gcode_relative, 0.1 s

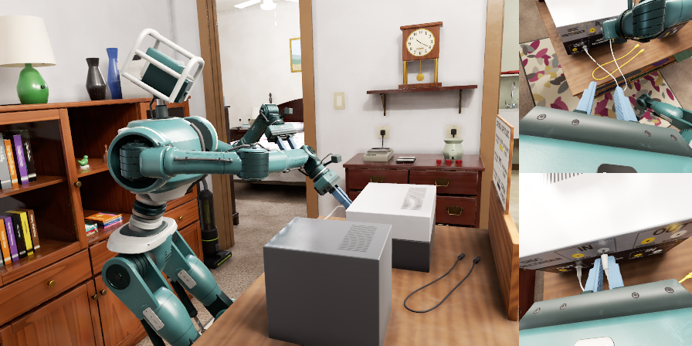R 611 48 123, 66 -17 -73, -25 -97 0, 11. L 410 257 265, 44 -53 -72, -77 -64 0, 33. Base. Camera 579 -1223 494, -19 96 -20, 98 18 -6

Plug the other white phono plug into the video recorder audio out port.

T1 G91 G1 X0.6 Y-0.3 Z0.9 A0.0 B0.0 C0.0 S0.0
